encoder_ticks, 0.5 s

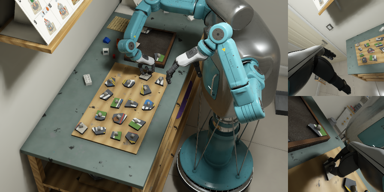R joints 103 33 -118 90 -54 84 53, 407 -197 38, 0 0 -100, -99 14 0, 11, tips 15 29 124, 16 66 125, 6 43 73. L joints 136 61 -63 107 98 -115 48, 388 310 475, 0 0 -100, -100 0 0, 96, tips 15 12 123, 21 -106 124, 4 -106 125. Torso joints 270. Base. Camera 781 1353 1509, -16 -68 -72, -98 21 2
3218,2428,709,3067,1433,3008,2656,11,15,29,124,16,66,125,6,43,73,3590,2740,1327,3261,3162,737,2589,96,15,12,123,21,-106,124,4,-106,125,270,0,0,2048

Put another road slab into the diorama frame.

3218,2427,709,3068,1432,3008,2657,2,15,34,124,16,60,126,6,43,75,3590,2740,1327,3262,3162,737,2589,96,15,12,123,21,-106,124,4,-106,125,270,0,0,2048
